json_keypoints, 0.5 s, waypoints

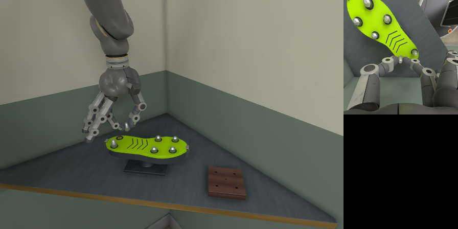R 468 251 146, 0 0 -100, -100 -3 0, 10, tips 0 -19 176, 30 117 164, 0 15 178, -30 110 168. Base. Camera 294 -288 461, 47 75 -47, 84 -54 -1
{"arm": {"points": [467.7, 250.4, 265.7, 482.8, 250.9, 145.7, 452.8, 250.1, 145.6], "thumb": [0.0, -18.7, 176.3], "index": [30.3, 116.8, 163.8], "middle": [0.0, 14.7, 178.2], "ring": [-30.3, 110.3, 167.7]}, "base": [0.0, 0.0, 0.000]}

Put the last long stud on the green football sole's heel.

{"arm": {"points": [449.5, 278.2, 248.5, 459.2, 280.6, 128.5, 439.4, 277.8, 128.5], "thumb": [0.0, -14.7, 175.1], "index": [30.3, 117.1, 163.9], "middle": [0.0, 8.4, 176.1], "ring": [-30.3, 110.3, 167.6]}, "base": [0.1, 0.0, 0.000]}
